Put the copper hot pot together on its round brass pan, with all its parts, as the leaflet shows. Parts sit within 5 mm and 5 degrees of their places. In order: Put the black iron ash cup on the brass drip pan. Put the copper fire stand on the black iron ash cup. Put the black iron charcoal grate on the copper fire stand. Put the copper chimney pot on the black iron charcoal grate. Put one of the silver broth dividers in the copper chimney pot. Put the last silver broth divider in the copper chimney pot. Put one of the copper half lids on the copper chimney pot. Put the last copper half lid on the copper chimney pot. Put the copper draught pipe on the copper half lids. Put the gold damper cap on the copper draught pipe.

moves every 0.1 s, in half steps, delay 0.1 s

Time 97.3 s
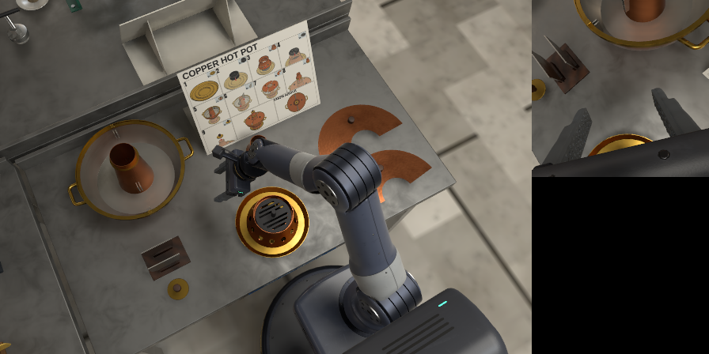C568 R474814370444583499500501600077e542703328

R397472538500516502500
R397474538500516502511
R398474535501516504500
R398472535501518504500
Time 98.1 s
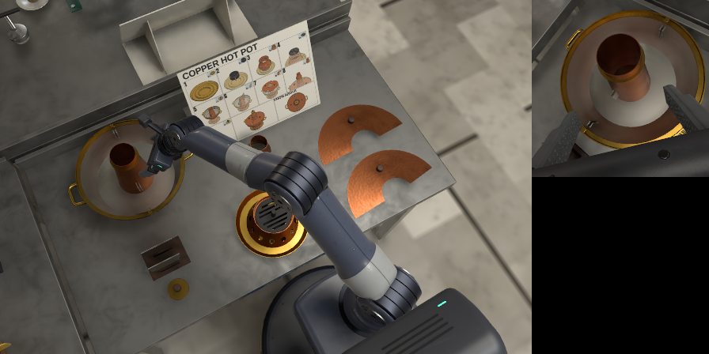C568 R428803385444582513525502597097e521721332

R441492520502512502500
R460498513500508502500
R479498508500506502500
R492498503
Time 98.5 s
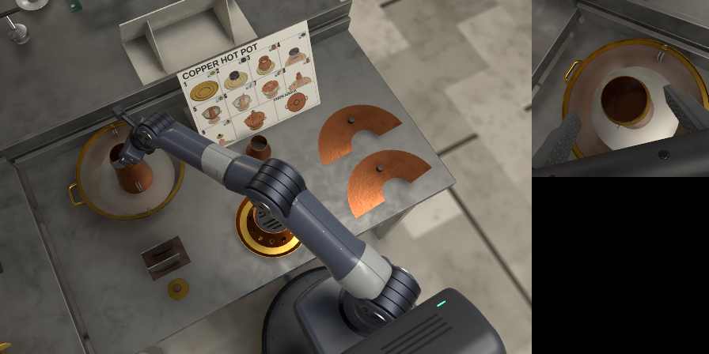C568 R417802389444581518532501595097e516729333

hold
R502498500
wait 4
R504496499
hold
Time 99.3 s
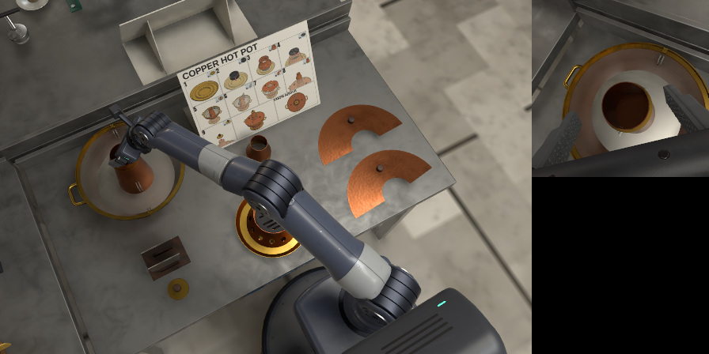C568 R416802390444581519533501594097e515730333

hold
hold
R502502500
R498510500
R490526502
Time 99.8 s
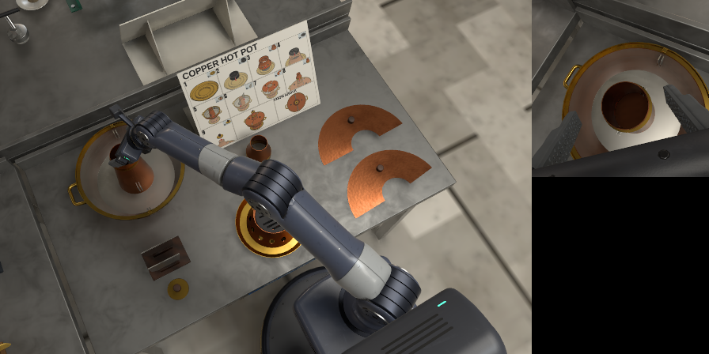C568 R415803390444581519533501594097e514731333

R486540500
R490546500
R494542501
R498536502
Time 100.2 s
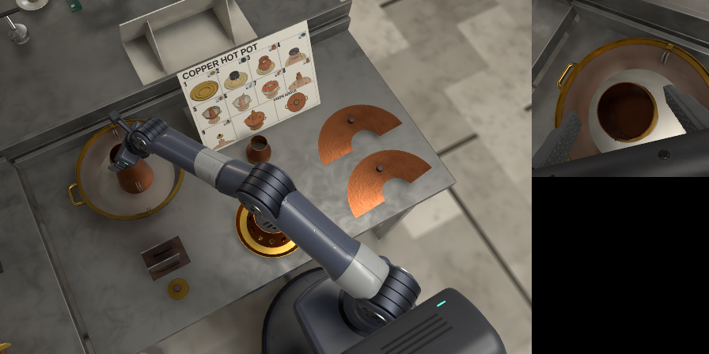C568 R412812391444581519533501594097e512736334

R502532500
R504520499
R504508499
R504502499
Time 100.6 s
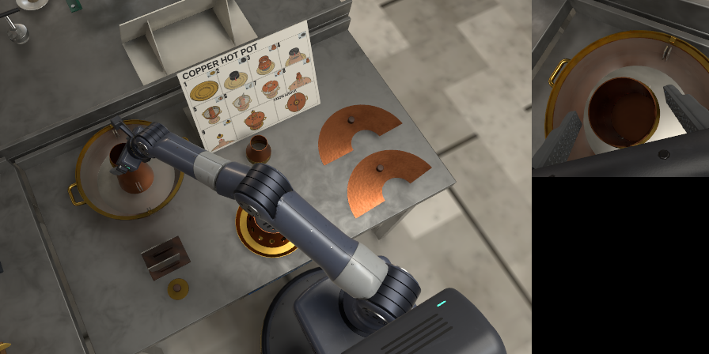C568 R412818391444581519533501594097e510740335

hold
hold
R502496500500500502460
R502496500500500502460
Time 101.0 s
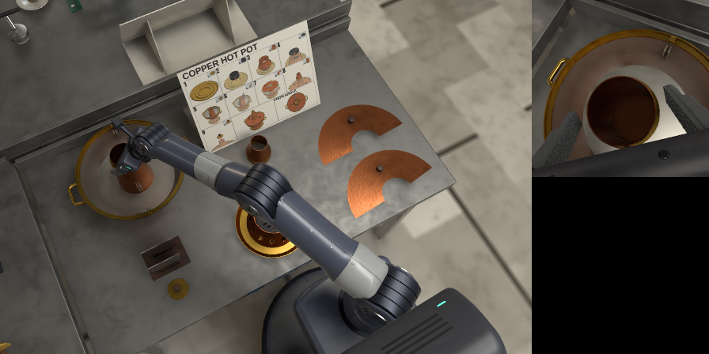C568 R412818391444581519533501594097e510740335

R502496500500500500460
hold
hold
R504498497500500500460
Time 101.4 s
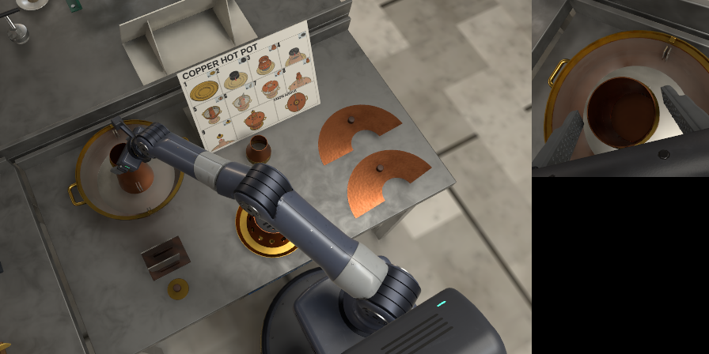C568 R412818391444581519533501594082e510740335

R504498497500500500460
R502498500500500500460
R502498498500500500490
R502498498500500500490
R502498498500500500490
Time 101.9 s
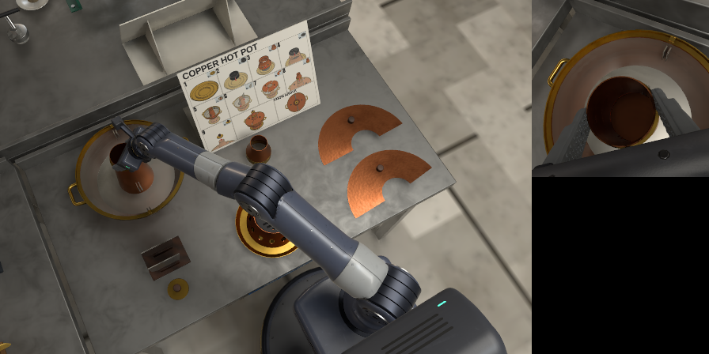C568 R412818391444581519533501594071e510740335

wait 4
R502494498
R502490498
R502480498
R503466493
R512446488501498504500
R523430482
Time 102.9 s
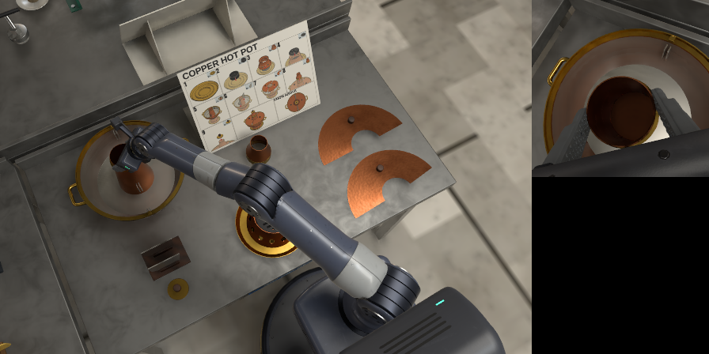C568 R413816389445582518533501594071e511737334

R547426478503498504500
R560434474
R569444474500496500500
R573452476
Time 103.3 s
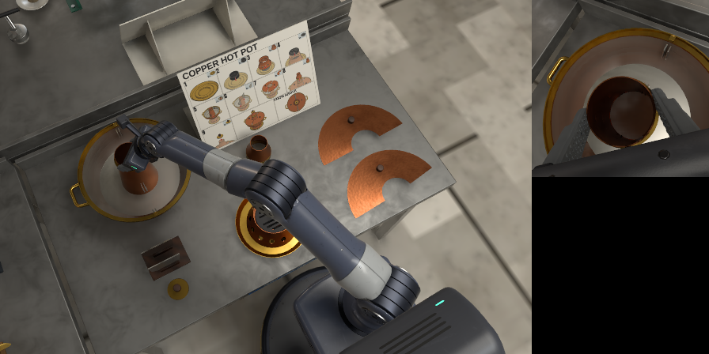C568 R423804384444581518532501595071e520720329

R576454479
R578454481
R578456479500498502500
R578458479
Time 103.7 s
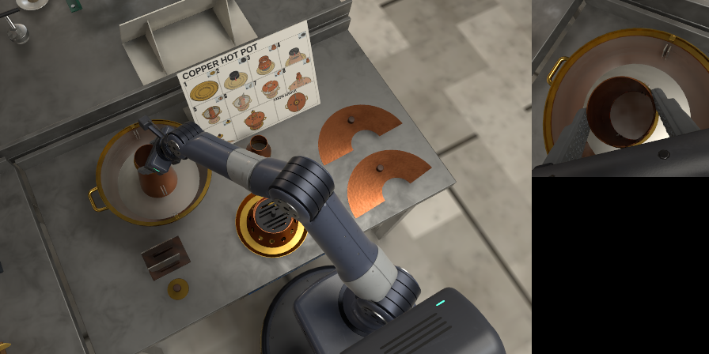C568 R439797380444581517530501595071e532707324

R578458479
R578460479
R577460477500498502500
R578462479
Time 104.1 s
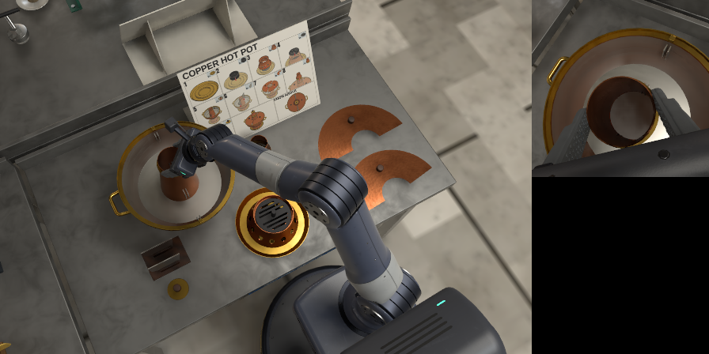C568 R455791375444581517530501596071e544697318

R578462479
R580462478
R578464479
R580464478
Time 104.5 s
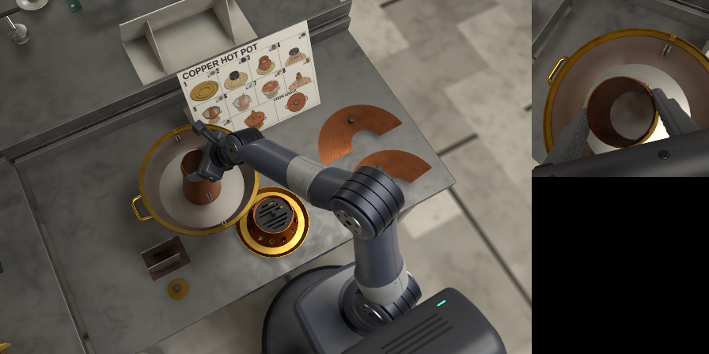C568 R470786370444581516529501596071e554692312

R579466476
R579466476
R579468476
R579468476
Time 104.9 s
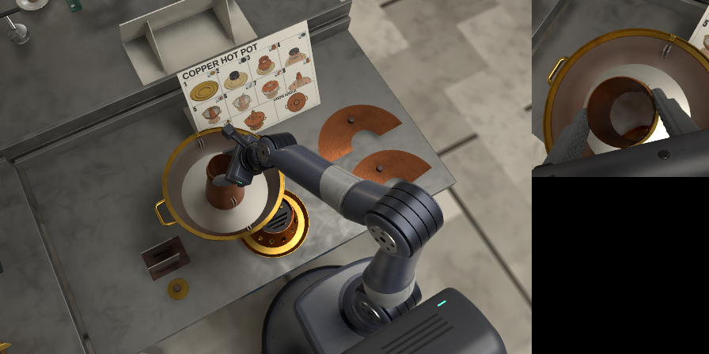C568 R489780365444581516529501596071e569686300

R581472476
R581476474
R575484475500500502500
R569494478
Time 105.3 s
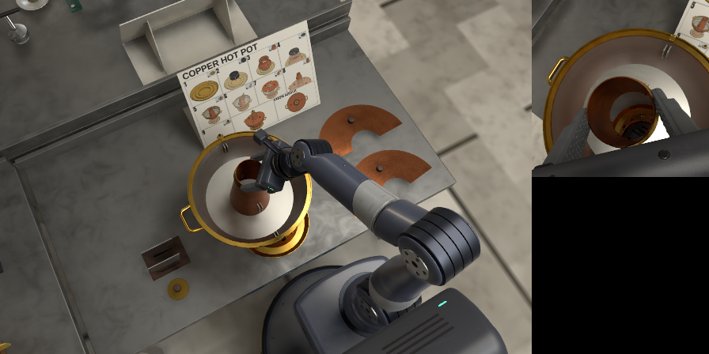C568 R506777359444581516529501596071e579684289

R558508482
R544520486500502502500
R531532491
R519540493500502500500
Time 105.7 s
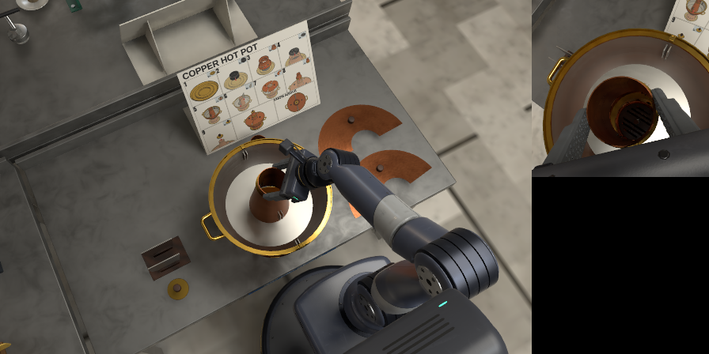C568 R517781356443581517530500596071e581684286

R511538496500502500500
R506528497498502500500
R504514497
R504502497
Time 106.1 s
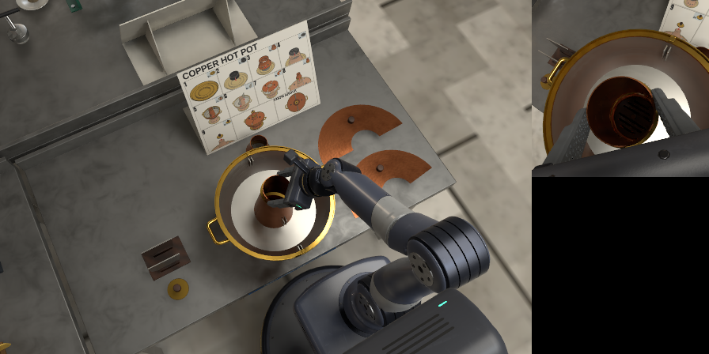C568 R518791355444581518531500595071e578684291

hold
hold
hold
hold
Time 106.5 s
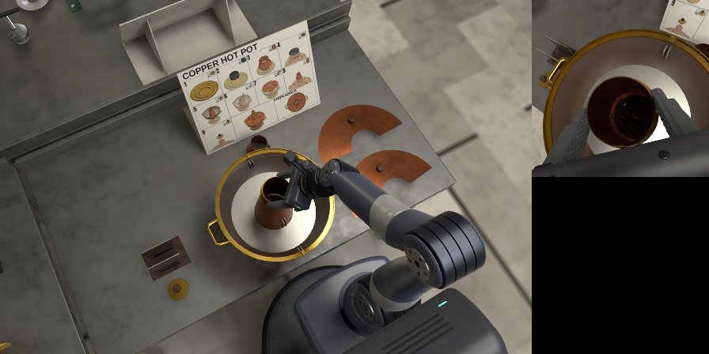C568 R518792355444581518531500595071e578684292

hold
R504494499
R504496499501502504500
R504500499
R504500499
R504500499
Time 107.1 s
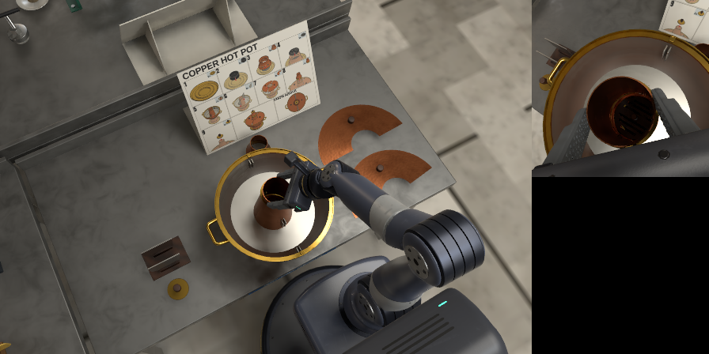C568 R518793355444580519532500595071e577685293

R504500499
R504500497
R504502497
R504502497
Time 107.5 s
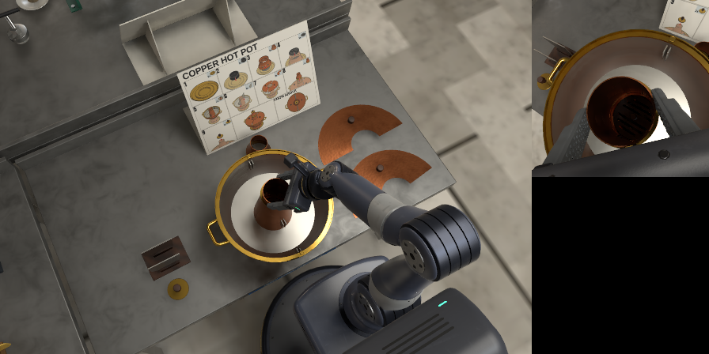C568 R518795355444580519532501595071e576685295

R504500499
R504500497
R504500497
R504500497
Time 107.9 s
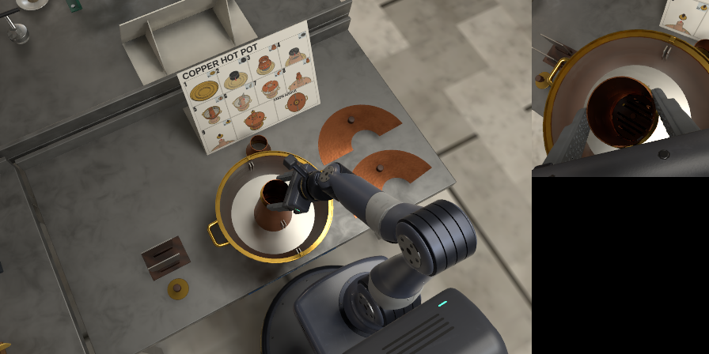C568 R518798355443580519532500595071e575685297

R504498499
hold
hold
R504490499
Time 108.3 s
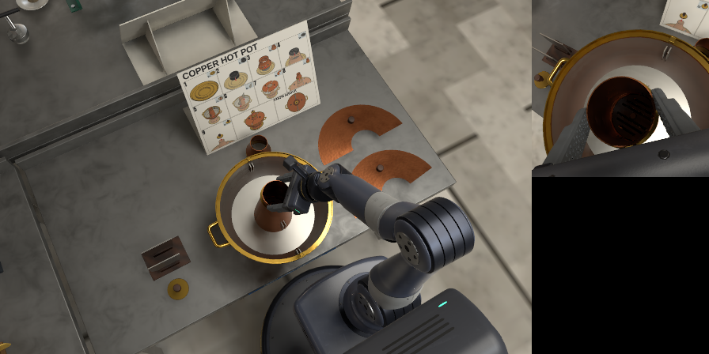C568 R518798355444580519532501595071e575685298

hold
hold
hold
R500500500500500502519
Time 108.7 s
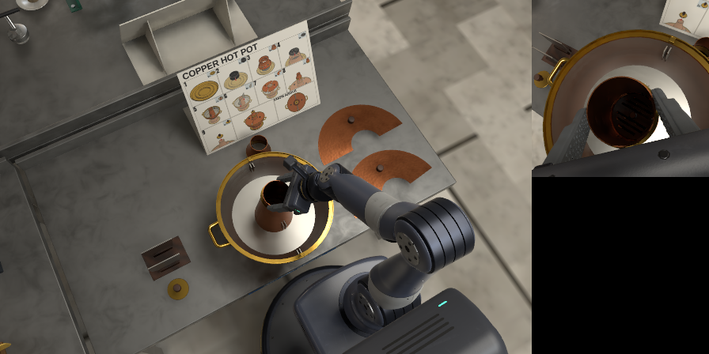C568 R518798355444581518532501595071e575685298

R502502500500500500500
R504504497
hold
hold
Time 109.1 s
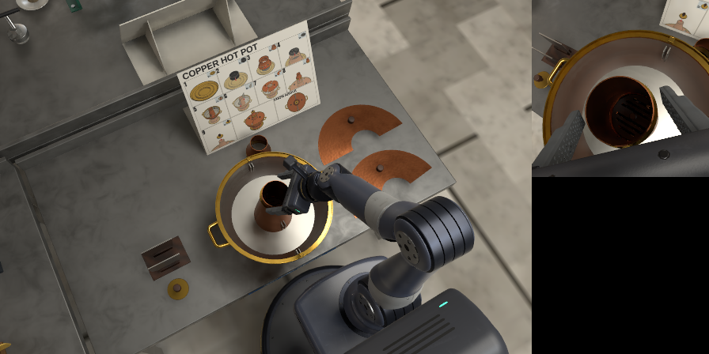C568 R518798355444580519532500595090e574685298

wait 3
R500500500
hold
R500500500
hold
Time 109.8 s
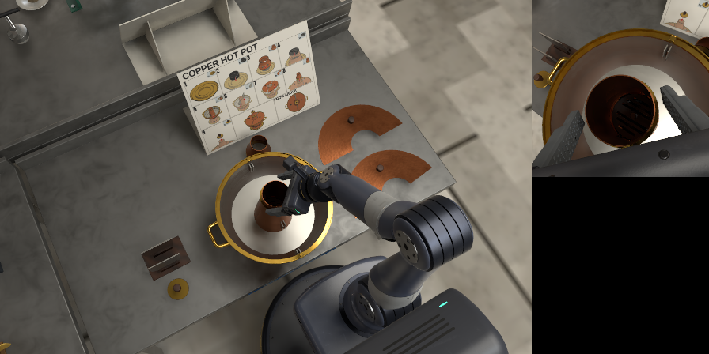C568 R518799355444581518532501595090e574685299

hold
R500496500
R500492502
R502482502
R502472500
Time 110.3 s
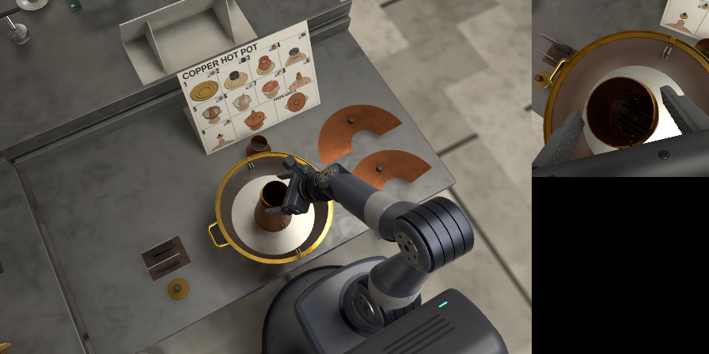C568 R518798355444581518532501595090e574685298

R494464501502498500500
R487462504502496500500
R471468507502490498500
R452480506503484493493
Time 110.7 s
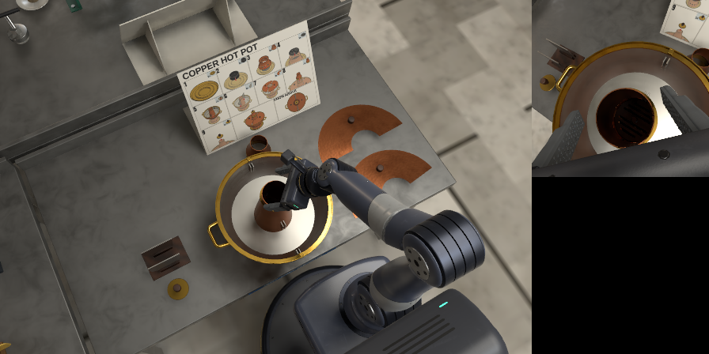C568 R515789356444581517528499596090e577685292

R433498501500478490500
R422514493498474486486
R414532484497474482500
R411542475496474478489
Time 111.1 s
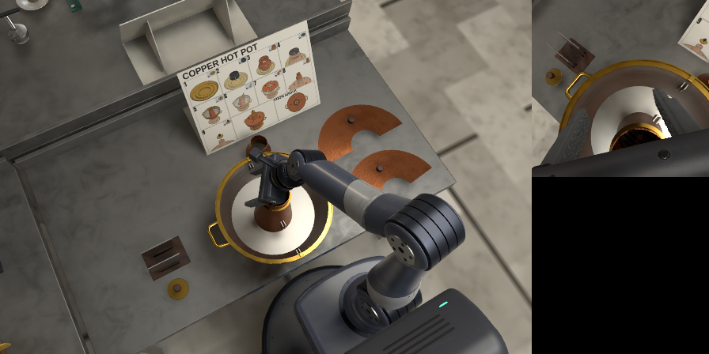C568 R498792355451587507510498599072e567686302

R410548469498474478500
R411550466499474480489
R411552466499476482500
R413550466501476482489
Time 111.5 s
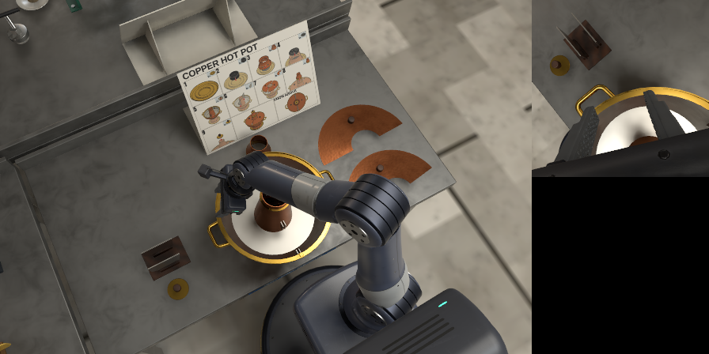C568 R477804348466594497490499600053e548693311

R413550466501476482500
R413552466501478482489
R413552466503480483500
R415550466505480483490
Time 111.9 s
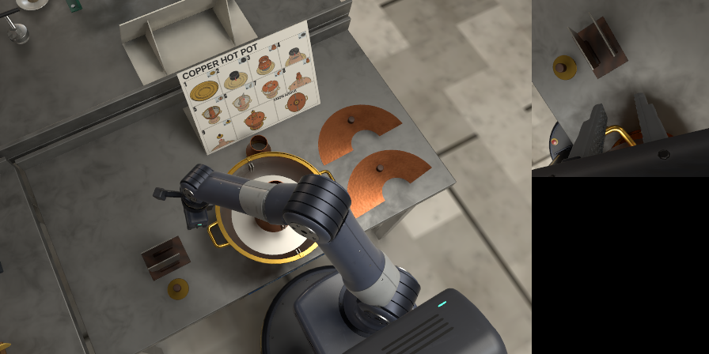C568 R457815341481598494473501596033e527706314

R417552465507480483500
R419552467508480485500
R430548469506484487500
R441544474504486489500
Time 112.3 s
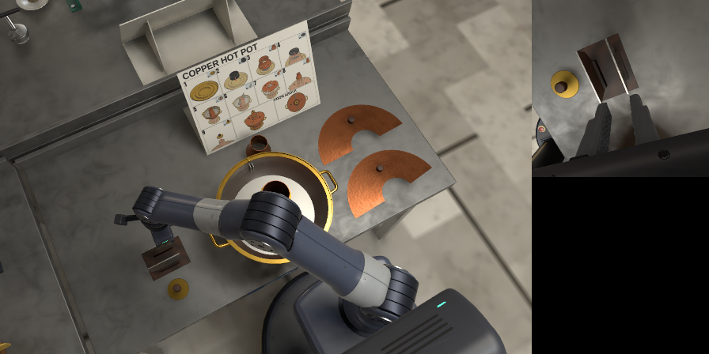C568 R439827333495600497460501592024e509723312

R456536479505490493500
R471528485504494497500
R487514492502496500500
R493506497
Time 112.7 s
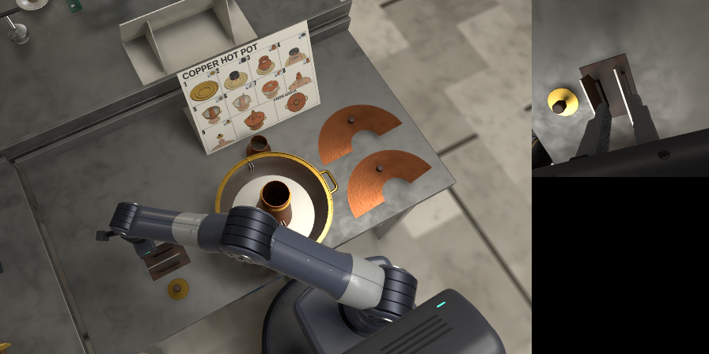C568 R432834330499600499455500589024e502732310

hold
R502498500500500500500
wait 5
R504496499
hold
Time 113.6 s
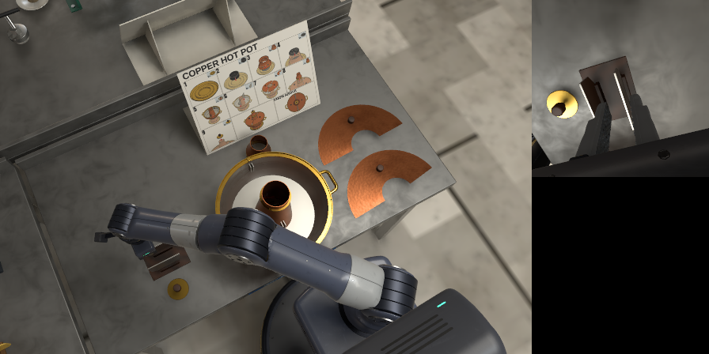C568 R432834330499600499454500589024e502733310

hold
hold
R504504501
R509512505
R517526507
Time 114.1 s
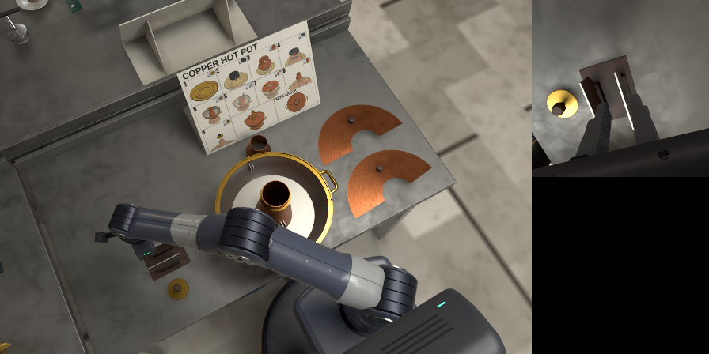C568 R432834330499600499454500589024e502733310

R522538508
R517544507
R511544504
R506540501
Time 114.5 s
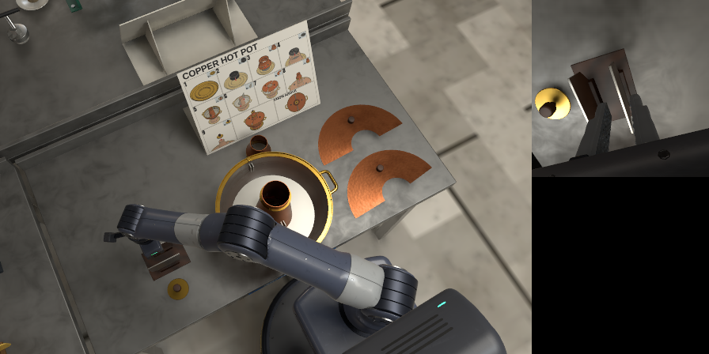C568 R435843332499600499454500589024e501736312

R504532501
R502520500
R502508500
R502502500
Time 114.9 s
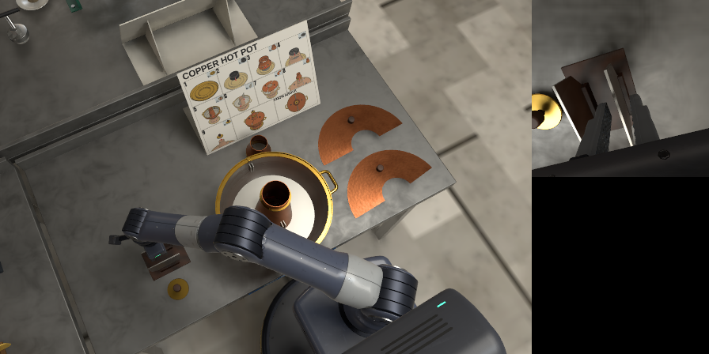C568 R436849332499600499454500589024e500739313

hold
R502498500500500500476
hold
hold
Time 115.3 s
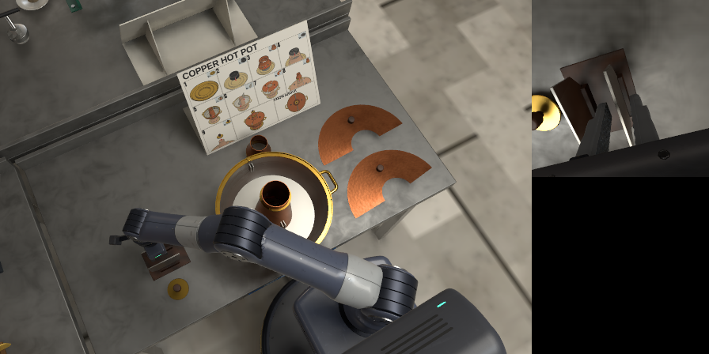C568 R436850332499600499454500589015e500739313

hold
hold
hold
hold
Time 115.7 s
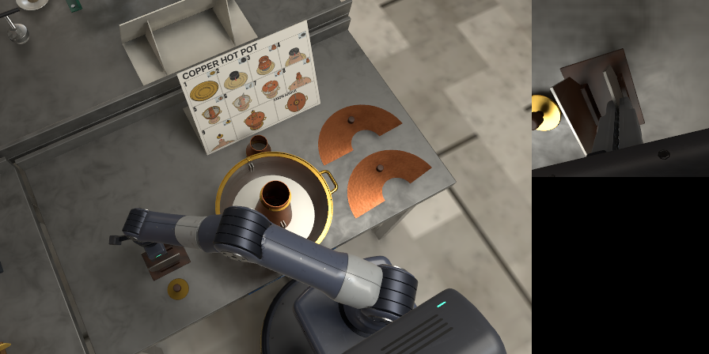C568 R436850332499600499454500589002e500739313

hold
R502496500
R502492500
R502478500
R502462500
R505444503500494502500
R509428507500486502500
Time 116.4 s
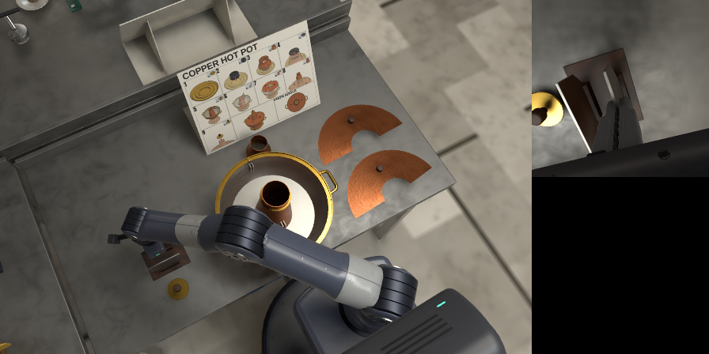C568 R436844332499600499454500589002e502734312

R523418506500478500500
R541412503500470498500
R555408499500464500500
R564412493500460500500
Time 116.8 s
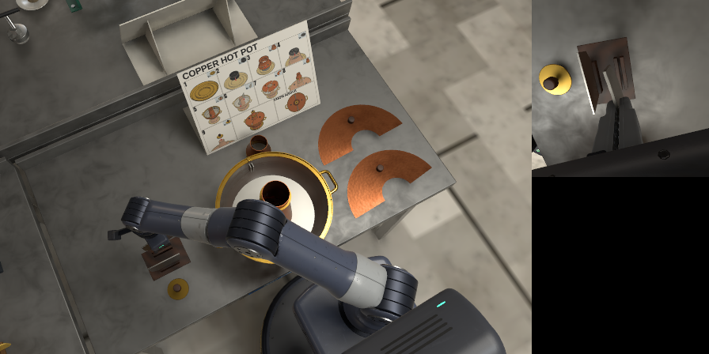C568 R440829333499600499441500580002e508724311

R569416488500458498500
R575418487502456498500
R579424487502456500500
R582432484500458500500
